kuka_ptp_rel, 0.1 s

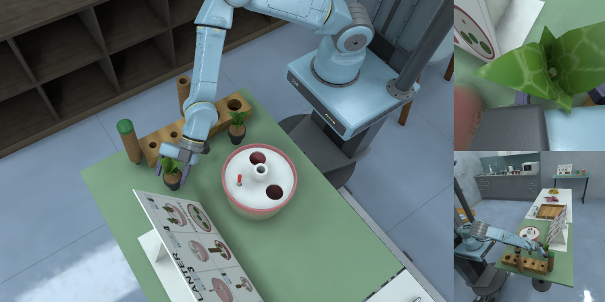R joints 29 60 43 101 2 -10 -49, 707 83 60, 62 45 -64, 58 -81 0, 64. Torso joints 510. Camera 882 530 1011, -30 -41 -86, -83 56 2

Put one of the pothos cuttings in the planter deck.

PTP_REL {A1 -0.02, A2 0.02, A3 0.00, A4 -0.03, A5 -0.03, A6 0.06, A7 -0.03}
GRIP(52.3)
